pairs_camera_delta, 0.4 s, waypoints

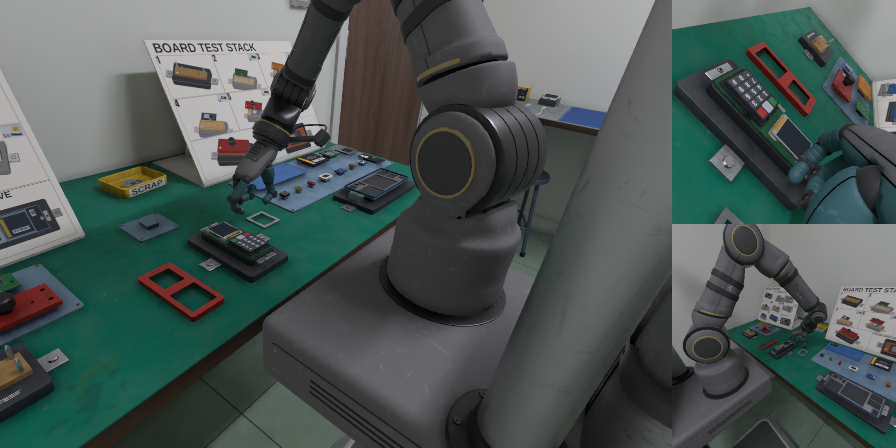R -142 -25 651, -9 87 49, -59 35 -73, 27, tips 13 12 91, 13 67 92, 5 37 61. Base. Camera 341, 9 -87 -49

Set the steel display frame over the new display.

position x=+11 y=-8 z=+21 rotation rx=+0.1 ry=-0.4 rz=-0.2 grip=+1 thumb thumb_x=+0 thumb_y=+0 thumb_z=+0 index index_x=+0 index_y=+0 index_z=+0 middle middle_x=+0 middle_y=+0 middle_z=+1 | base forward=+0 left=+0 turn_left=+0.0
